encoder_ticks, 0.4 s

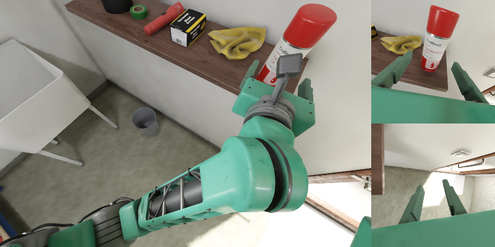R joints -7 34 93 10 89 154 90, 564 -259 1342, 35 -35 -87, 20 -88 44, 43. L joints -41 -7 63 82 116 83 2, 545 -51 1294, 97 -5 -23, -5 -100 0, 96. Torso joints 569. Base. Camera 254 27 1530, 38 19 -91, 45 -89 0
1963,2434,3106,2157,3060,3799,3077,43,1576,1969,2766,2985,3368,2997,2069,96,569,0,0,2048

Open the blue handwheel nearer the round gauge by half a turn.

1988,2139,3148,2360,2991,3681,3081,76,1452,1775,2782,3178,3225,3086,2084,96,569,0,0,2048
